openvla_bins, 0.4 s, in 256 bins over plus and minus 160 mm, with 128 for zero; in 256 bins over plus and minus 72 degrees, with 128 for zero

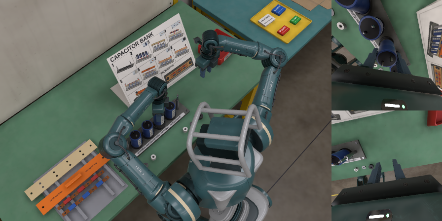R 181 -173 1537, 2 53 85, 70 -61 36, 33. L -32 15 1506, 1 53 85, -1 -85 53, 49. Base. Camera 1394, -1 -52 -85

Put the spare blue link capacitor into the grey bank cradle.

128 128 128 128 128 128 76 129 138 144 128 128 129 92 128 128 128
